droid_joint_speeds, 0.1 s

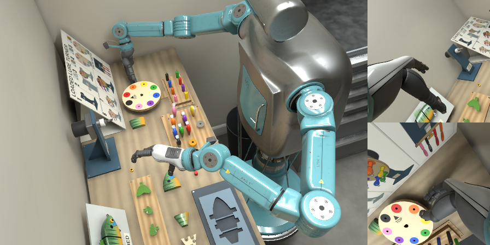R joints 55 44 -21 43 67 -101 69, 509 -427 48, -6 88 -47, 4 -47 -88, 29, tips 15 25 124, 24 70 126, 6 70 125. L joints 82 67 -73 124 46 -39 44, 535 186 264, 45 -25 -86, -74 43 -51, 96, tips 15 12 123, 21 -106 124, 4 -106 125. Torso joints 334. Base. Camera 550 783 1182, -13 -61 -78, -95 29 -8

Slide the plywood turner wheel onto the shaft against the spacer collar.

[-0.25, -0.01, 0.07, 0.40, 0.06, 0.02, 0.27, 0.74, 0.001, 0.038, -0.008, 0.002, -0.012, -0.005, 0.000, -0.017, -0.004, 0.00, 0.00, 0.00, 0.00, 0.00, 0.00, 0.00, 0.00, 0.000, 0.000, 0.000, 0.000, 0.000, 0.000, 0.000, 0.000, 0.000, 0.000, 0.000, 0.000, 0.00]
